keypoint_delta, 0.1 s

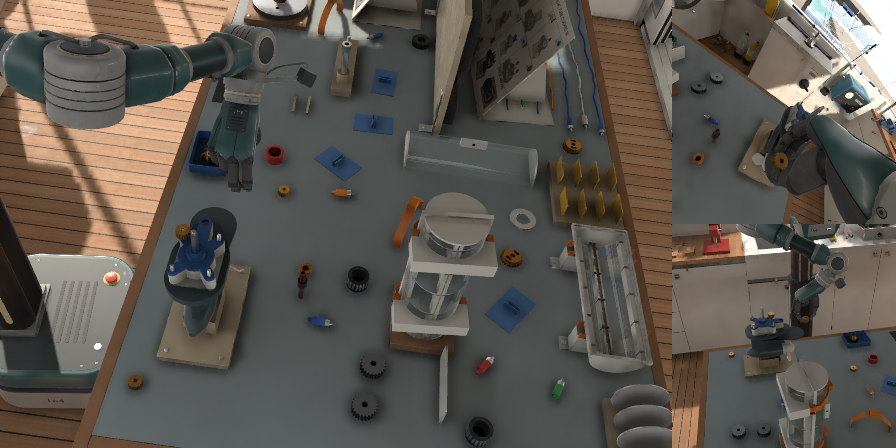R -79 912 817, 1 100 -2, -15 -2 -99, 17, tips 14 30 124, 24 62 125, 6 62 125, -10 43 56, -22 42 51. Camera 1163, 7 78 62, 100 -9 0

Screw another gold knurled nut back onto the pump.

R489480453498499487502500516t501517495i499493498m500491496r500500500l500500500
